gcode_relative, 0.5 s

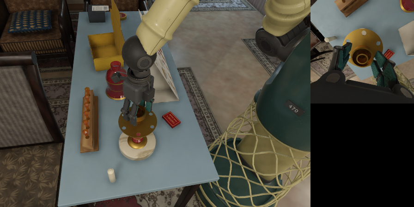R 642 -271 214, 1 1 -100, -94 -34 -2, 66. Base. Camera 850 91 747, -40 -52 -76, -84 53 7

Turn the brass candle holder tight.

G91 G1 X0.1 Y-0.2 Z-0.4 A-0.5 B-0.3 C59.0 S65.8
